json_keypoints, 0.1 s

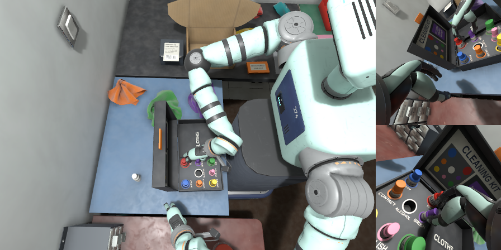R 354 88 70, 2 3 -100, 100 0 2, 30, tips 12 16 105, 18 58 105, 4 60 105. L 422 288 131, 1 0 -100, -57 82 -1, 40, tips 13 -13 105, 18 -66 106, 3 -66 105. Base. Camera 398 271 870, -2 -39 -92, -100 1 2
{"right": {"points": [351.7, 84.6, 189.8, 329.2, 87.7, 69.3, 379.6, 87.8, 70.4], "thumb": [12.3, 15.5, 104.7], "index": [17.7, 57.6, 105.1], "middle": [3.6, 59.6, 105.0]}, "left": {"points": [420.7, 288.3, 251.3, 404.3, 312.6, 131.1, 438.7, 263.4, 131.5], "thumb": [12.6, -13.2, 104.6], "index": [18.0, -65.7, 105.7], "middle": [3.2, -66.0, 105.4]}, "base": [0.0, 0.0, 0.000]}

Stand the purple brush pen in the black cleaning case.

{"right": {"points": [354.1, 85.7, 189.4, 338.9, 88.9, 69.1, 374.5, 88.6, 69.8], "thumb": [13.3, 24.5, 103.7], "index": [17.6, 62.3, 105.8], "middle": [3.9, 59.8, 105.1]}, "left": {"points": [420.9, 288.8, 251.0, 404.3, 313.4, 130.8, 439.1, 263.6, 131.2], "thumb": [12.7, -12.9, 104.6], "index": [18.0, -65.3, 105.6], "middle": [3.3, -66.4, 105.4]}, "base": [3.7, -1.0, 0.000]}
